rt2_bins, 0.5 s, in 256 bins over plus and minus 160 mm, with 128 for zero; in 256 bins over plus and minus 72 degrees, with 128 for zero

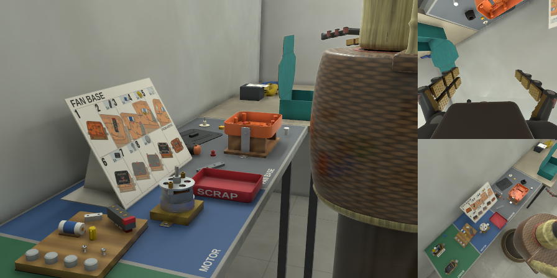R 252 -343 351, 94 -26 -20, 31 92 24, 132. Base. Camera -88 995 414, 49 -83 -27, -86 -51 0

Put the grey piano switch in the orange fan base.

0 138 146 125 120 142 142 43 128 128 128
